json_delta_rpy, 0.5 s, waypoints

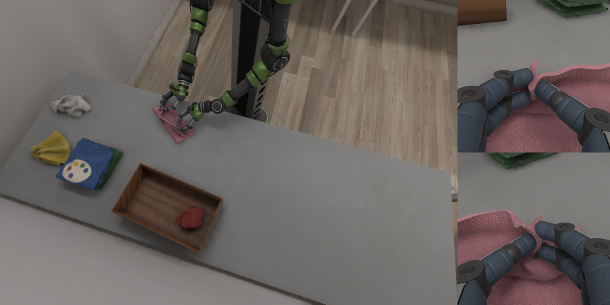R 481 -72 827, 94 -6 -35, -6 -100 0, 0, tips 0 -6 145, 12 9 147, -12 9 146. L 491 76 827, 94 -6 -34, -6 -100 0, 1, tips 0 9 146, 12 -9 148, -12 -9 147. Base. Camera 651 619 1835, -23 -25 -94, -74 68 1

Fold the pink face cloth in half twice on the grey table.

{"right": {"position": {"x": 10.2, "y": 0.7, "z": 11.5}, "rotation": {"roll": 0.5, "pitch": 4.2, "yaw": 0.4}, "thumb": {"thumb_x": 0.0, "thumb_y": 25.4, "thumb_z": -15.5}, "index": {"index_x": 0.0, "index_y": -20.5, "index_z": -10.1}, "middle": {"middle_x": 0.0, "middle_y": -19.0, "middle_z": -9.4}}, "left": {"position": {"x": 10.3, "y": -1.4, "z": 11.4}, "rotation": {"roll": 0.1, "pitch": 4.1, "yaw": 0.0}, "grip": 0.00, "thumb": {"thumb_x": 0.0, "thumb_y": -27.6, "thumb_z": -16.5}, "index": {"index_x": 0.0, "index_y": 23.9, "index_z": -11.9}, "middle": {"middle_x": 0.0, "middle_y": 22.5, "middle_z": -11.0}}, "base": {"forward": 0.8, "left": -0.1, "turn_left": 0.0}}
